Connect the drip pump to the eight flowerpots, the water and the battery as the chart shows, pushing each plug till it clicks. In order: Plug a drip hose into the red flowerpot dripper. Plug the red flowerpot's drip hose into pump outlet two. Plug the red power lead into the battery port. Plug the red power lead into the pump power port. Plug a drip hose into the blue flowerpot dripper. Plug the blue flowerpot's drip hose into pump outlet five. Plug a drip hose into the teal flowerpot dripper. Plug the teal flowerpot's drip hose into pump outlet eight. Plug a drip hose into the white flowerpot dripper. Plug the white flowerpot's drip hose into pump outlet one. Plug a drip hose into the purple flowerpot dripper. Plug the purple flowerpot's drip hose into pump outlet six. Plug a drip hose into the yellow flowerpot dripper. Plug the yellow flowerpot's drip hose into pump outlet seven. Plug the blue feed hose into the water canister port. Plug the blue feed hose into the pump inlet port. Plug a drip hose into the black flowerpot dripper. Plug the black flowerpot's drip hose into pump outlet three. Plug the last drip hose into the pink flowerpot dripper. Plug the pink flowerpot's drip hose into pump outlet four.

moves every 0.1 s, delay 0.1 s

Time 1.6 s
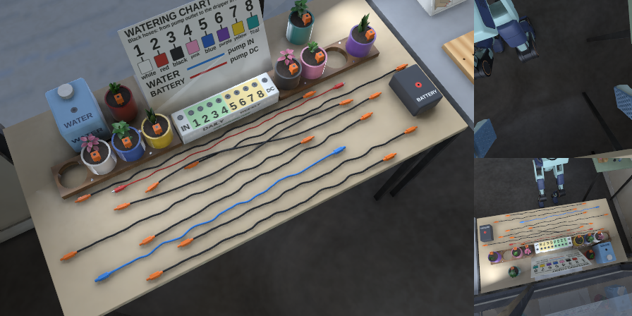C566 R471731213500600500414500449138e555637206

hold
B502498499
B509494497
B518487495
B527481492
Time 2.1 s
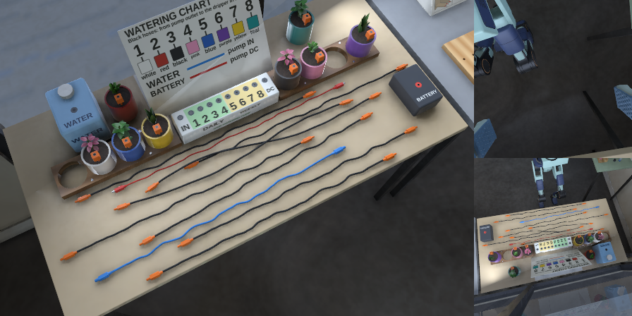C566 R471731216500600500414500449138e555637208

B534476490
B540471488
B544468487
B547466486
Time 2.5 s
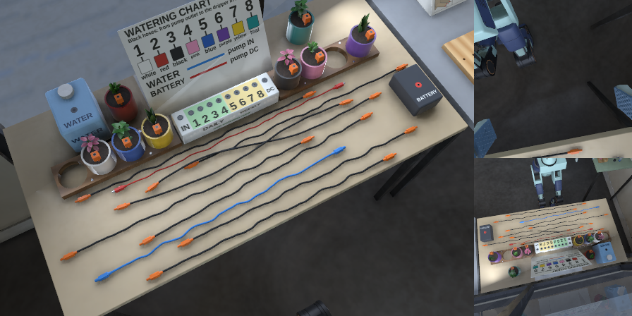C566 R473731238500600500412500452138e557637226

B549464486
B548465486
B546467486
B541470488
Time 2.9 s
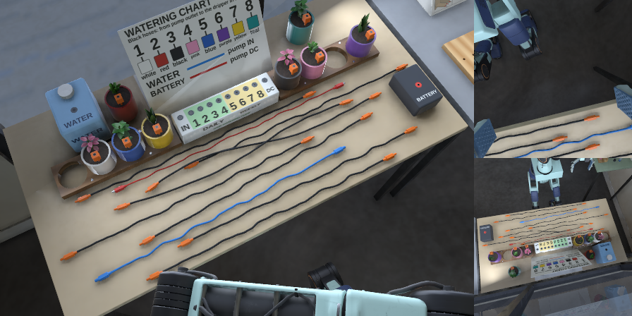C566 R476731268500600500410500456138e559637252

B536474489
B530479491
B522485494
B513490496
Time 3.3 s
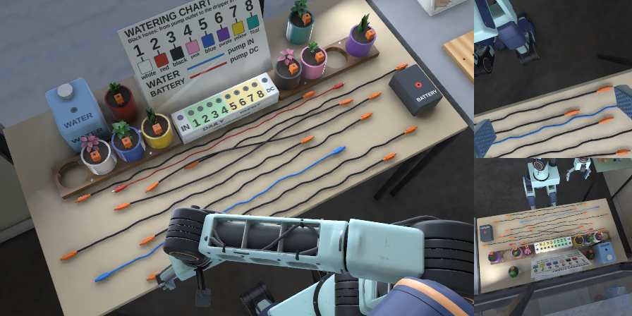C566 R479731289500600499409500459138e562637271

hold
hold
hold
hold
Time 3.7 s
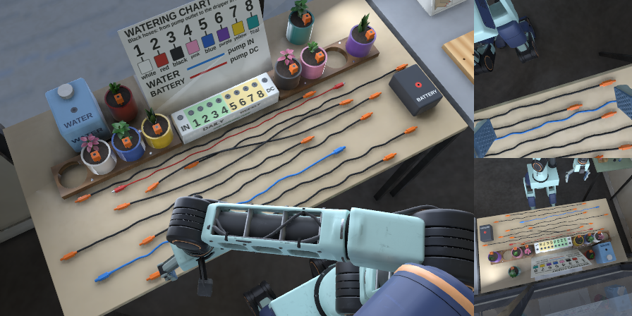C566 R480731291500600500409500459138e563637276

hold
hold
R500499500
R500496500e500496500
R500489500e500488500
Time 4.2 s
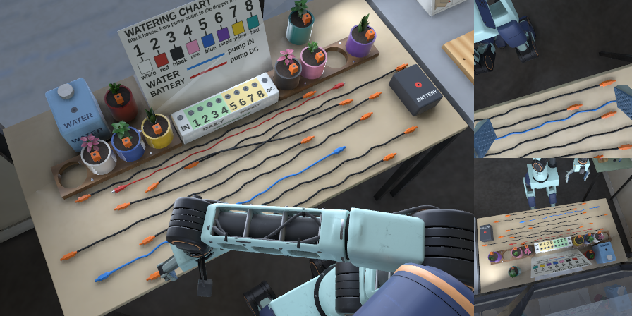C566 R480731291500600500409500459138e563637275

R500482500e500481500
R500476500e501479500
R500473500e501479500
R500476500e501479500
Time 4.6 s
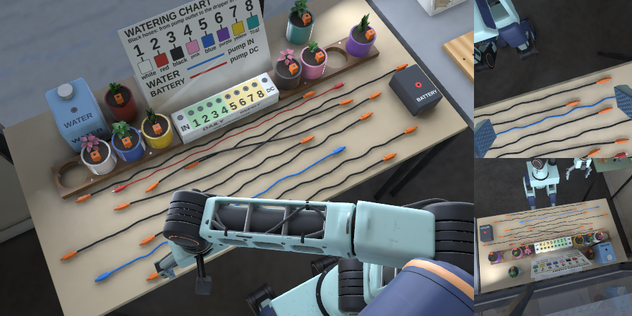C566 R480722291500600500409500459138e563631275

R500478500e500479500
R500481500e499480500
R500481500e499480500
R500480500e500479500
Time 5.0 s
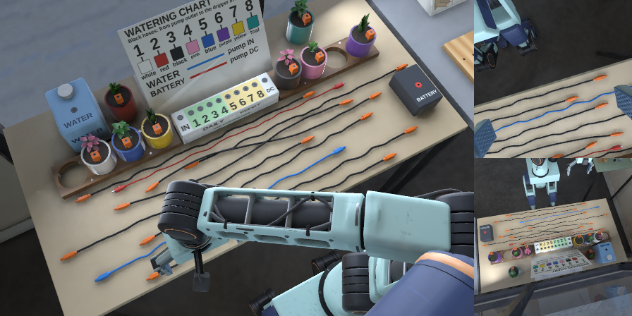C566 R480712291500600500409500459138e563622275

R500480500e500479500
R500479500e500479500
R500482500e499479500
R500488500e498481500
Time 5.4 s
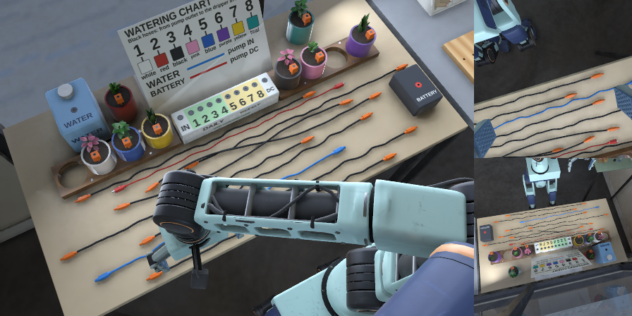C566 R480703291500600500409500459138e563613275

R500496500
hold
hold
hold
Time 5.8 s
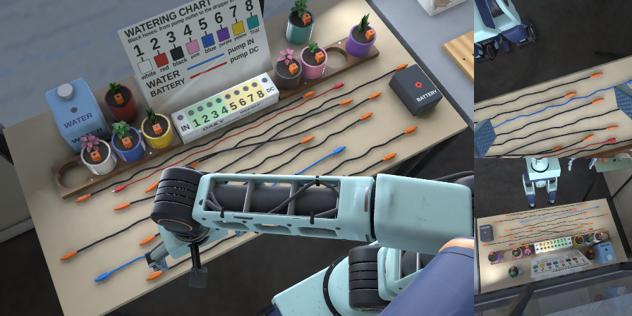C566 R480702292500600500409500459138e563608275

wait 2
R499500500500499500500
R495502501499497501500
R490504502498495503500
R486506502498493504500
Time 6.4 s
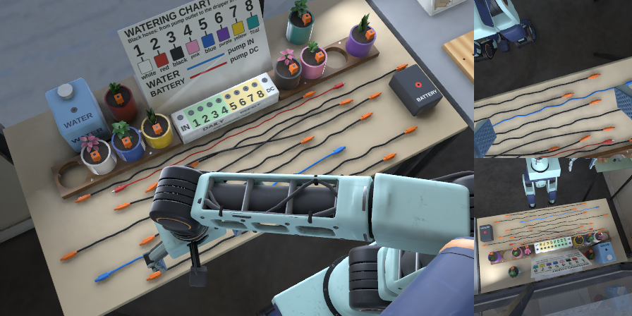C566 R478702292499600499410498456138e562608276

R482509503498490505500
R477511504498488507500
R473513506498486508500
R471515506498483509500
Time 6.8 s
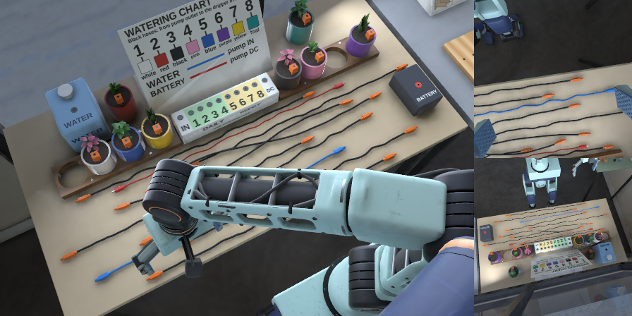C566 R470706293491599495419490442138e557608276

R470517505499482510500
R468519505499481512500
R467521506500480513500e479503512
R467523508502480513500e479504517
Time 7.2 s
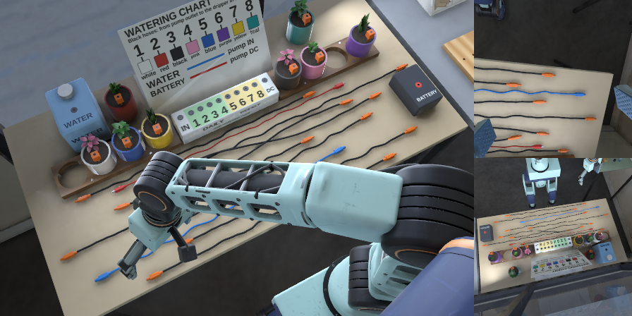C566 R456714296479597489440478423138e548609278

R465524511503479515500e478506521
R467523513504481515500e480507521
R470521515505483514500
R474520518507484514500
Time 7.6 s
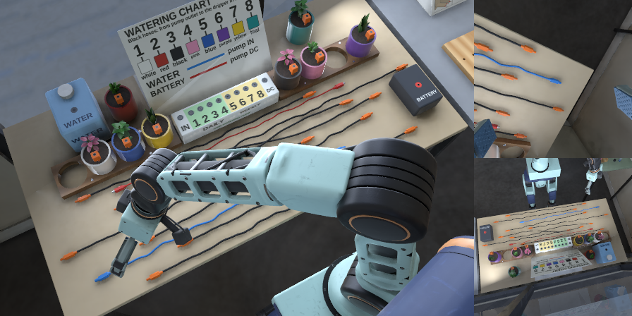C566 R442724301464592485470474408138e538611287

R476518521508486513500
R480516522508489512500
R483515523509490511500
R486514523509492510500
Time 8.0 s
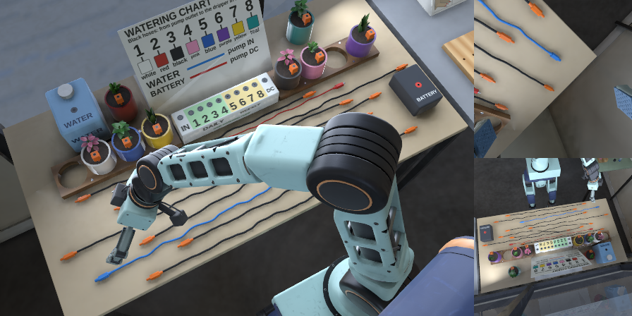C566 R432732310451586487494482402138e531615296

R489512521509494508500
R493510519508495506500
R495508517507496504500e498506514
R496506515506497504500e498505510
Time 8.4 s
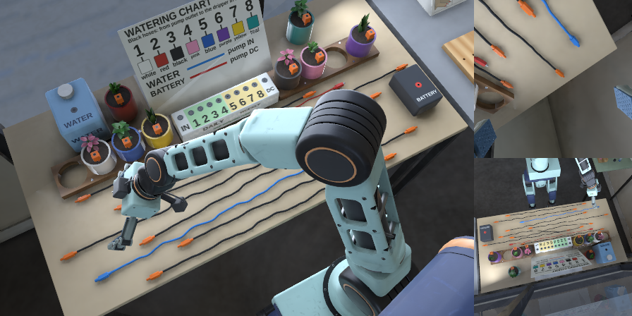C566 R428737319444582493505494400138e529619306

R497505509504498503500e500504508
R499503505502499501500e501503506
R500501503e500501502
hold
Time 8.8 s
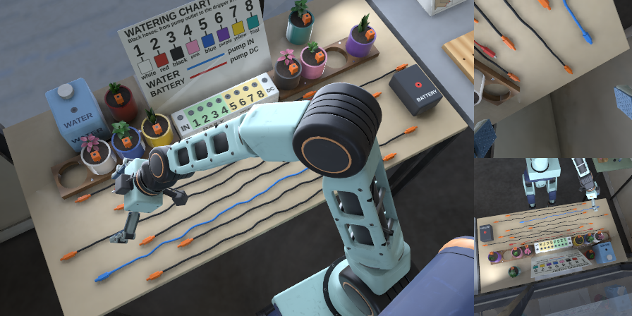C566 R427739323442581495508500400138e529621310

hold
hold
R492507505500500501460
R483515511500499501460
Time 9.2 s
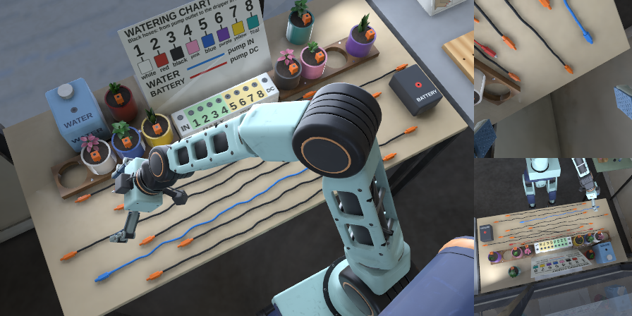C566 R427739323441581496507500400138e529621310

R474524520500496502460
R467531529500494505460
R466534539499493506460
R469533545499492507460
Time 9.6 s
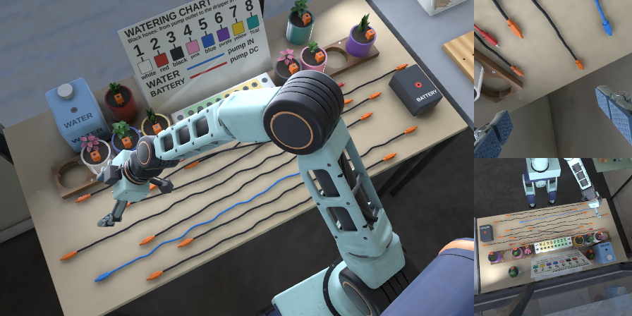C566 R415750334438578491514500401098e521632323

R472535544499492507460
R474539541499493507460
R472544528499494506463
R471545513500496504500
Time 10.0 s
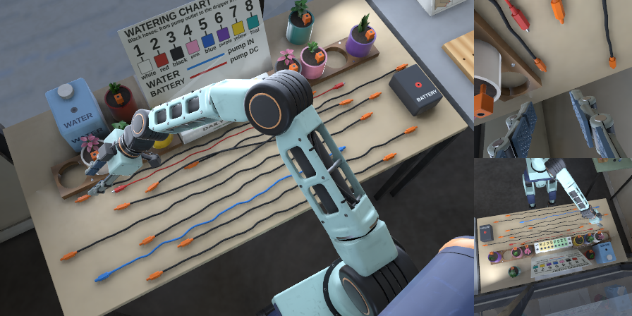C566 R402767352433572482526500403040e515658343

R476537501
R484525497e486526499
R492512498500501501500e492512498
Re497503499
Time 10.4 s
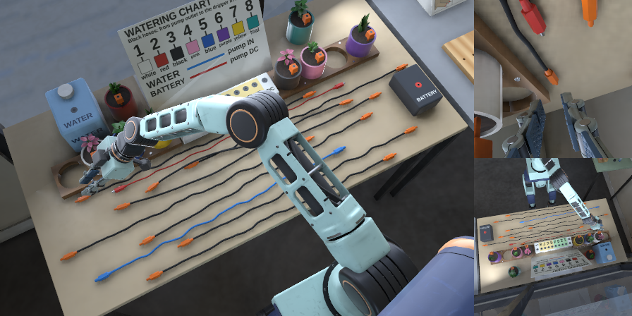C566 R393781353432571480529500404024e507677346

hold
R500500500
R499502500
R496510496500499500500
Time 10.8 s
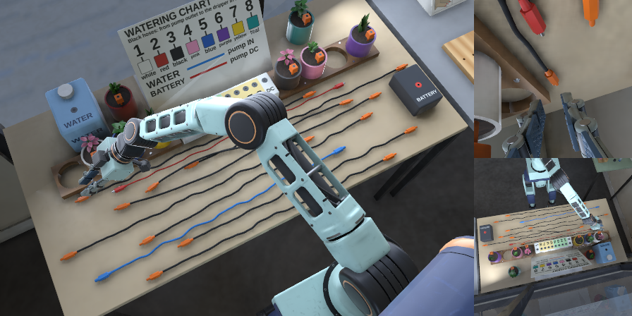C566 R393781353432571480528500404024e507678345

R494518492
R492521492501499501500
R491519495501498501500
R494515497500498500500
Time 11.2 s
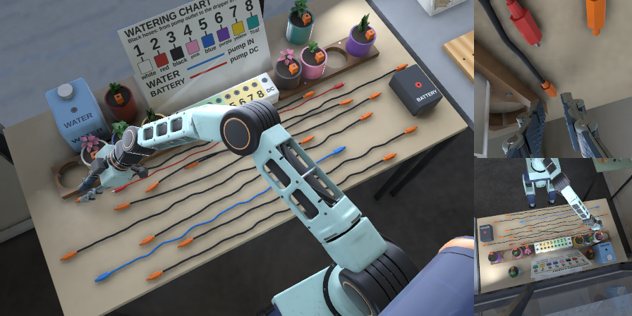C566 R390789351432570479530501405024e504684345

R498508499500498500500
R501503497500498500500
R502500495500498500500
R502501495500498500500
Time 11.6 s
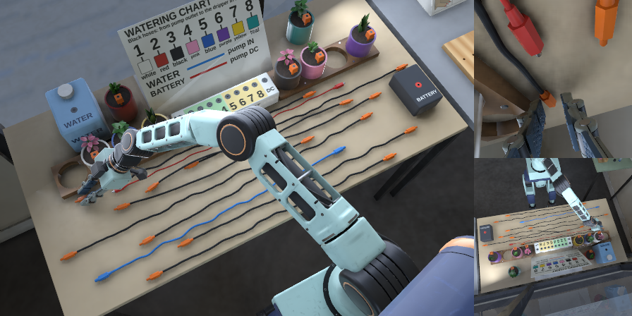C566 R389792349433570477533501406024e502689344

R501503498500497500500
R500506500
R500509500
R500508500
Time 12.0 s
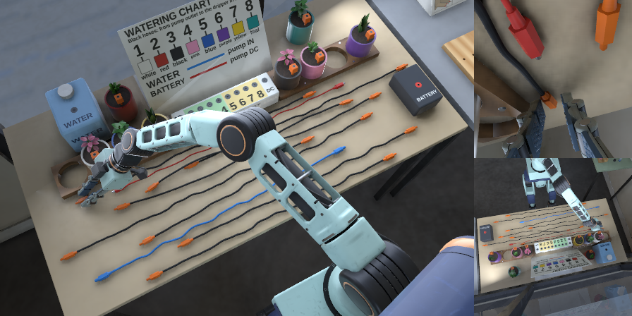C566 R390793349433570475536501407025e502690344

R499503501
hold
hold
R499502501500501500490
R499502501500501500490
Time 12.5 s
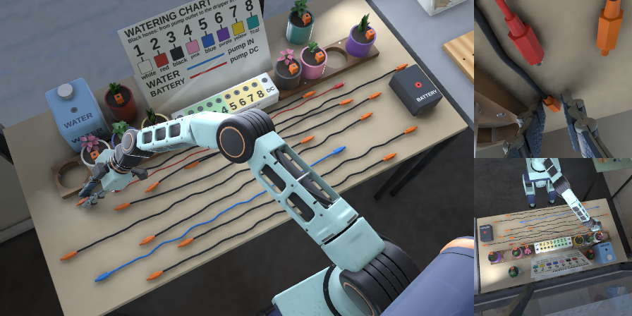C566 R390794349434570475536500407024e502692344

R499502501500500500490
R500501499500500500483
hold
hold
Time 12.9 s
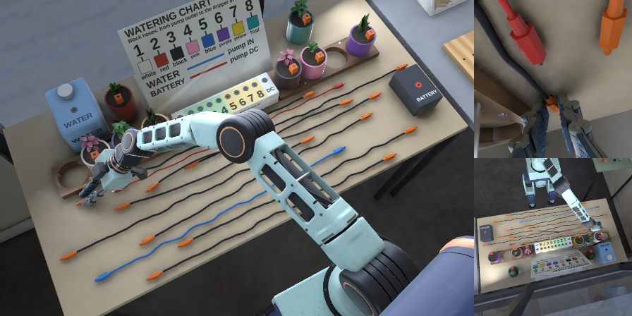C566 R389794349433570475535500406015e502692344

R500501500
hold
hold
R500490500
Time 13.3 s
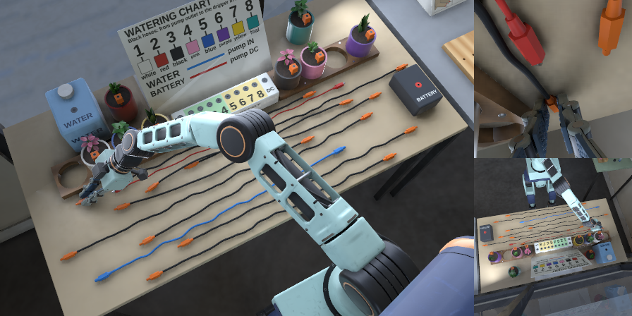C566 R390794349433570475535500406014e502692344

R500477500501499499500
R503460500503494495500
R507450499504488490500
R512446498508481485500
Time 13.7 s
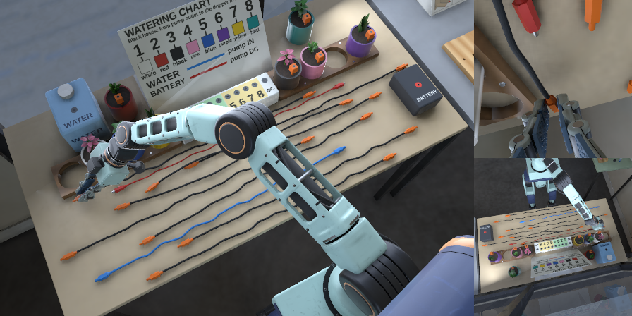C566 R391782349438574473541501409014e502683343

R518450497512475481500
R523452498516473479500
R525456500518473480500
R527460503520472483500
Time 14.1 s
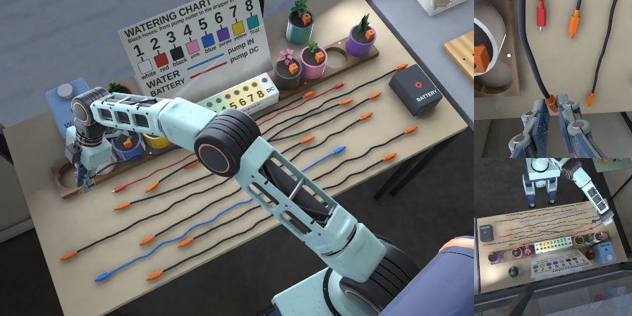C566 R399761348470592473571502429014e494669329

R528463507522471484500
R526467514523472487500
R523470521525471489500
R520477530526471492500
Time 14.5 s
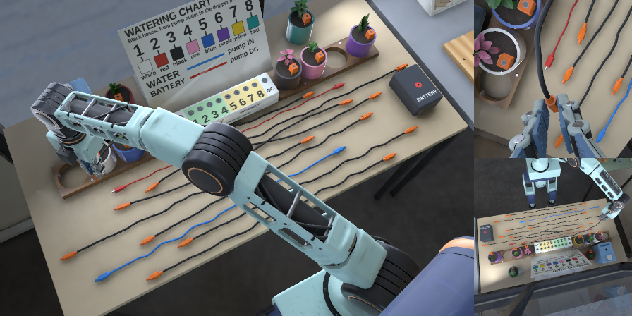C566 R410746352497600499594503465014e490659317

R516483537527471494500e509469474
R515491540527471498500
R517496542528471501500
R519501544527471504500
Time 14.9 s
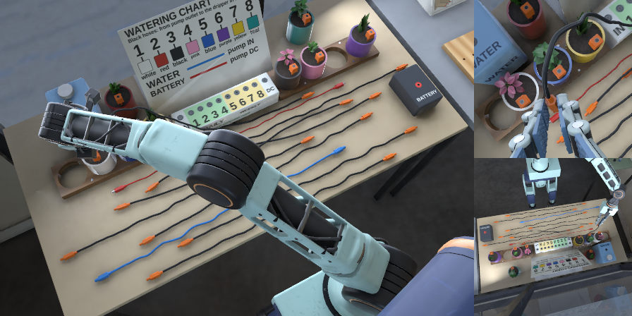C566 R418740368495593538600501509014e494646308

R518505543525472507500
R516511544520477507500
R513514545515482507500
R504520546508489504500
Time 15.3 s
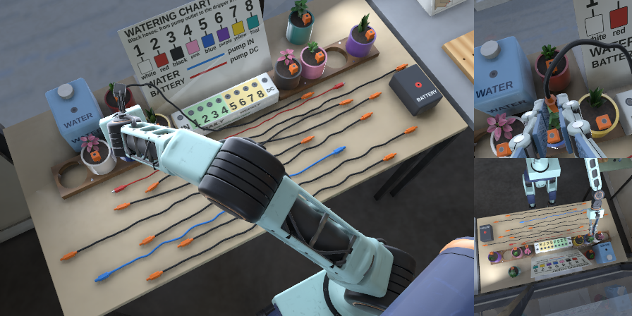C566 R425743387469574560589501545014e499636300

R496527545
R492527538
R491522527
R493513513501499501500
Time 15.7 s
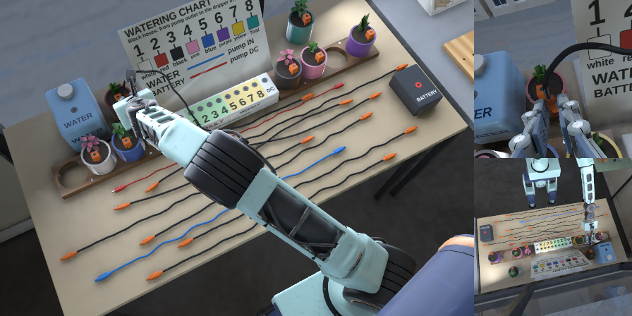C566 R424754404464571560586501550014e493647308

hold
R499501500
hold
hold
